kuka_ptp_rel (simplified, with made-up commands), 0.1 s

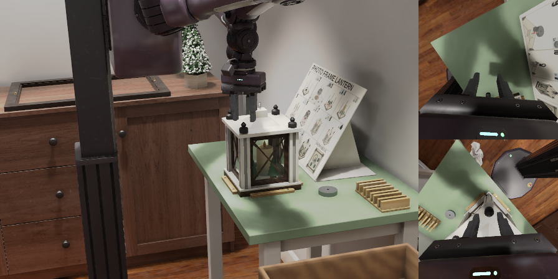R joints 106 37 -111 140 -73 -1 137, 288 -117 227, 0 0 -100, -80 60 0, 38. L joints 99 53 -126 120 -62 -10 -145, 370 227 133, 0 0 -100, 89 -46 0, 38. Torso joints 814. Base. Camera -124 -1646 682, 19 93 -31, 98 -21 -4

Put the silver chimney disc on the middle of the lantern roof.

R: PTP_REL {A1 3.58, A2 0.78, A3 -1.78, A4 -1.72, A5 1.18, A6 2.90, A7 -2.31}
R: GRIP(68.3)
